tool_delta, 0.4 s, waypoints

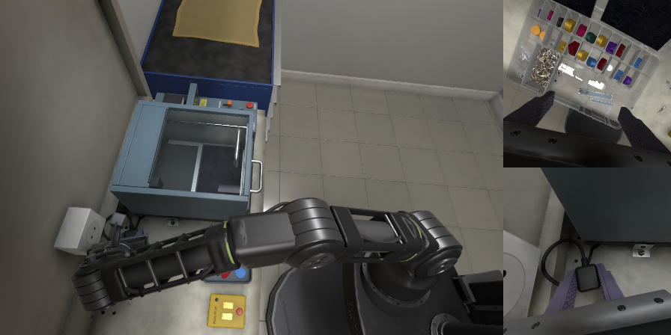R -248 706 156, -18 86 47, 97 8 24, 35. L -6 578 -356, 0 100 0, -17 0 99, 110. Camera 715, 7 89 46, 100 -8 0

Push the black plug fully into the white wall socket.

R522509450515494538465 L500500500
